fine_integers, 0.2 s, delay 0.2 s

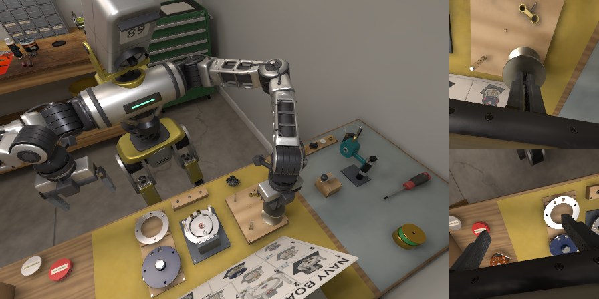R 256 -248 187, 0 0 -100, 17 99 0, 110. L 540 181 95, 0 0 -100, 17 99 0, 5. Base. Camera 719 -96 692, -56 35 -75, 57 82 -5
25588,-24780,18651,2639,31287,-4,11000,53958,18065,9531,-2700,-31281,-17,453,0,0,0

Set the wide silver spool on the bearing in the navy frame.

25592,-24784,18651,2640,31287,-4,11000,53817,17745,13202,-2713,-31293,-14,0,-4,1,4
